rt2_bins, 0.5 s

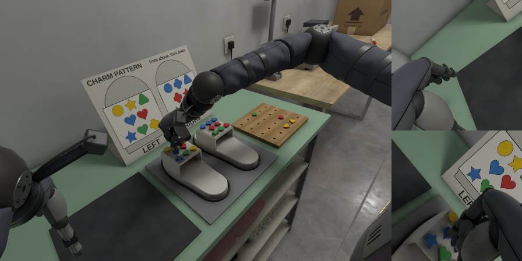R 579 53 96, 2 1 -100, 93 36 2, 0, tips 21 44 80, 18 44 123, 6 44 74, -10 40 67, -23 38 60. L 479 355 176, 0 0 -100, -100 -2 0, 96, tips 15 12 123, 21 -103 125, 4 -106 126, -13 -107 121, -28 -104 102. Camera 158 303 491, 64 -50 -58, -67 -74 -10

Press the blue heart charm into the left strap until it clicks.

0 149 139 145 128 128 128 255 128 128 128 128 129 128 128 128 128 128 128 128 128 128 128 128 128 128 128 128 128 0 128 128 128 128 128 128 128 128 128 128 128 128 128 128 128
